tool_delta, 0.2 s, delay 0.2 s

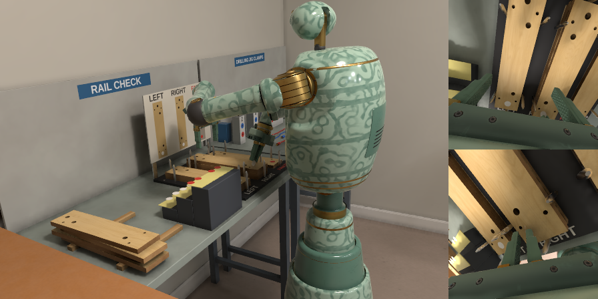R 95 531 1592, -38 90 -22, 78 44 45, 12. L -98 441 1581, 0 100 0, 55 0 84, 110. Base. Camera 623, -2 29 96, 100 6 0

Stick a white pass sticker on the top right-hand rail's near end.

R499517503491500500500 L500500500 B500500500
